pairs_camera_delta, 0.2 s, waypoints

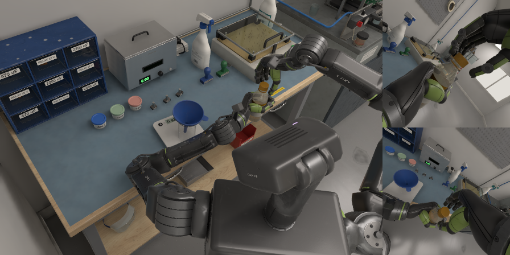R 238 -135 1031, -7 68 73, -45 -68 58, 45, tips 15 17 124, 21 77 125, 4 77 125, -13 77 122, -28 79 109. L 277 -88 1104, 98 -6 21, 17 81 -57, 0, tips 22 -42 118, 20 -52 121, 5 -40 117, -12 -49 121, -28 -60 109. Camera 1004, 5 -65 -76

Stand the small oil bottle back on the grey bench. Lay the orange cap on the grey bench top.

R: position x=-2 y=+0 z=+0 rotation rx=-1.8 ry=+15.3 rz=+16.9 grip=+1 thumb thumb_x=+0 thumb_y=+0 thumb_z=+0 index index_x=+0 index_y=+0 index_z=+0 middle middle_x=+0 middle_y=+1 middle_z=+0 ring ring_x=+0 ring_y=+0 ring_z=+0 little little_x=+0 little_y=+0 little_z=+0 | L: position x=-1 y=-3 z=+3 rotation rx=+0.7 ry=-4.0 rz=-4.4 thumb thumb_x=+2 thumb_y=-33 thumb_z=-20 index index_x=-1 index_y=+24 index_z=-13 middle middle_x=+0 middle_y=+0 middle_z=+1 ring ring_x=+0 ring_y=+1 ring_z=-1 little little_x=+1 little_y=+3 little_z=+0
